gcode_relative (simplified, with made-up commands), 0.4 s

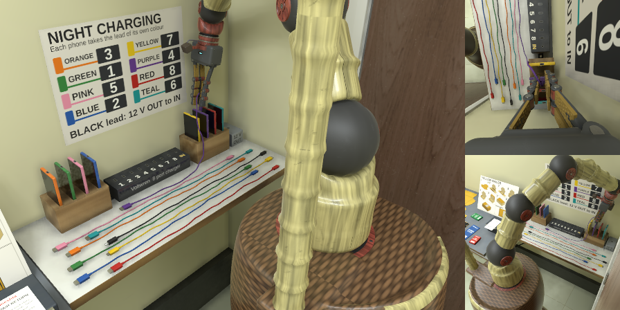R 662 -250 199, 4 19 -98, 100 -1 4, 11. Base. Camera -239 533 695, 60 -62 -51, -72 -70 0

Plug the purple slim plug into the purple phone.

G91 G1 X-1.0 Y2.2 Z-0.1 A0.0 B0.0 C0.0 S5.6
